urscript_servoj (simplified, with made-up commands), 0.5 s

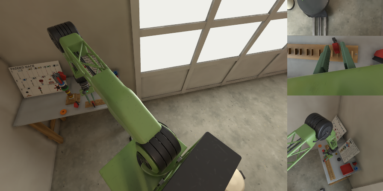R joints 2 72 90 10 48 6, 801 1 70, -48 14 -87, 28 96 0, 31. Torso joints 873. Base. Camera -8 143 1066, 43 -42 -80, -70 -71 0
servoj([0.0390, 1.2573, 1.5696, 0.1673, 0.8304, 0.1020])
rq_move(179)
set_torso([0.873])
set_base([0.000, 0.000, 0.0000])

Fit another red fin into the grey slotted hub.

servoj([0.0393, 1.2891, 1.5496, 0.1719, 0.8204, 0.1016])
rq_move(204)
set_base([0.000, 0.000, 0.0001])
